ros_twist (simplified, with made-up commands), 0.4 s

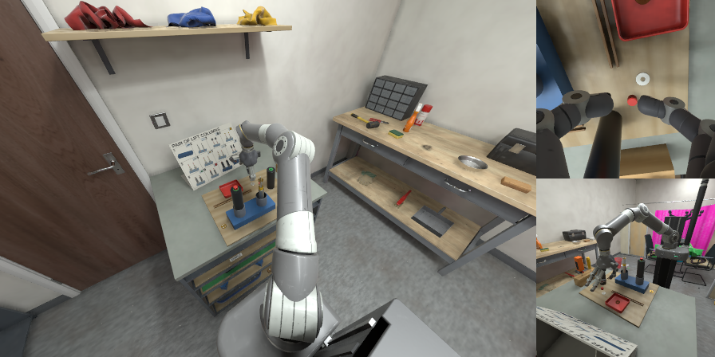R 693 -273 968, -1 1 -100, 95 -31 -1, 25, tips 0 -25 158, 30 122 160, 0 23 160, -30 124 157. Camera 7 107 1658, 59 -44 -68, -60 -80 0

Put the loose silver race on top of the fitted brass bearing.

twist: {linear: {x: 0.056, y: -0.051, z: -0.161}, angular: {x: -0.01, y: 0.00, z: 0.20}}
gripper: {position: 0.026}
thumb: {thumb_x: 0.000, thumb_y: 0.000, thumb_z: 0.000}
index: {index_x: 0.000, index_y: -0.003, index_z: 0.003}
middle: {middle_x: 0.000, middle_y: 0.000, middle_z: 0.000}
ring: {ring_x: 0.000, ring_y: 0.000, ring_z: 0.000}
